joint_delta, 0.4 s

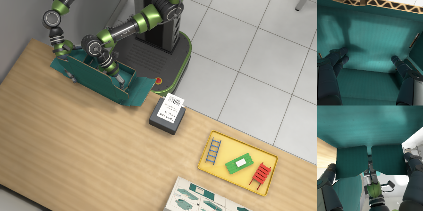R joints 8 -9 94 59 -52 169, 466 -89 44, 2 79 -61, -100 2 -1, 126, tips 0 -85 138, 12 81 141, -12 85 139. L joints -34 10 83 -38 -107 -60, 481 39 19, 14 -2 -99, 1 100 -2, 101, tips 0 60 145, 12 -58 146, -12 -59 147. Torso joints 723. Base. Camera 954 470 1489, -30 -12 -95, -43 90 2

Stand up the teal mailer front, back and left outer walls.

R499500501499502502500t500506503i500497502m500495503 L503491527503492486503t500501500i500497501m500500500 B500500500
